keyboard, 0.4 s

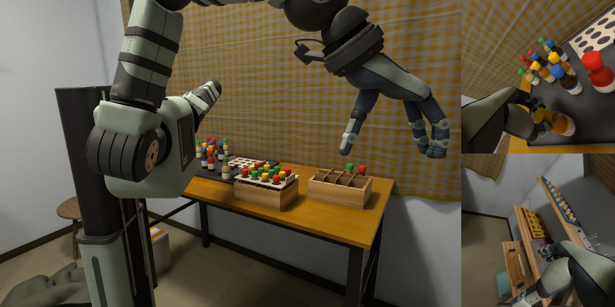R 194 92 333, 0 100 0, 100 0 -10, 81, tips 13 -10 103, 18 89 104, 3 90 105, -11 90 102. L -247 360 1377, 1 100 1, -11 1 -99, 20, tips 13 -23 104, 20 -56 106, 5 -56 105, -9 -34 52. Base. Camera 472, -1 27 96, 100 4 0

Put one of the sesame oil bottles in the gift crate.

L> d7 r50 s3 x15 index 0 1 0 ring 0 -1 -2
